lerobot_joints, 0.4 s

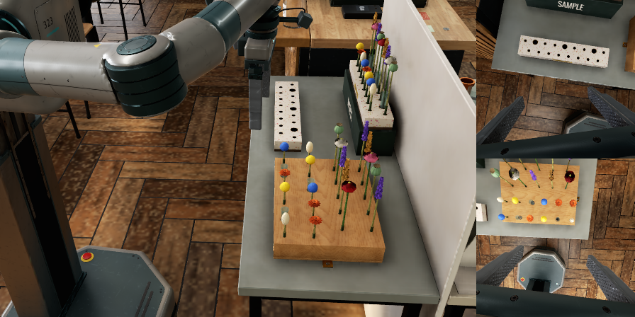R joints 100 26 -87 98 -80 96 -107, 597 -83 364, 0 0 -100, 0 -100 0, 128. L joints 14 98 -16 133 82 -73 66, 435 485 280, 26 4 -96, 37 -93 6, 128. Torso joints 764. Base. Camera 715 -1048 926, -14 80 -58, 99 16 -1
{"right_j1.pos": 100.1, "right_j2.pos": 25.6, "right_j3.pos": -87.1, "right_j4.pos": 97.8, "right_j5.pos": -80.0, "right_j6.pos": 95.8, "right_j7.pos": -106.9, "right_grip.pos": 100, "left_j1.pos": 13.6, "left_j2.pos": 98.1, "left_j3.pos": -16.0, "left_j4.pos": 132.9, "left_j5.pos": 81.8, "left_j6.pos": -73.1, "left_j7.pos": 65.7, "left_grip.pos": 100, "t1.pos": 763.6, "forward.pos": 0.0, "left.pos": 0.0, "turn_left.pos": 0.0}

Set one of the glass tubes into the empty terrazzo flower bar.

{"right_j1.pos": 100.2, "right_j2.pos": 25.6, "right_j3.pos": -87.2, "right_j4.pos": 97.8, "right_j5.pos": -80.0, "right_j6.pos": 95.7, "right_j7.pos": -106.9, "right_grip.pos": 100, "left_j1.pos": 25.8, "left_j2.pos": 86.7, "left_j3.pos": -24.6, "left_j4.pos": 134.0, "left_j5.pos": 73.6, "left_j6.pos": -80.0, "left_j7.pos": 69.0, "left_grip.pos": 100, "t1.pos": 763.7, "forward.pos": 0.0, "left.pos": -0.1, "turn_left.pos": 0.0}
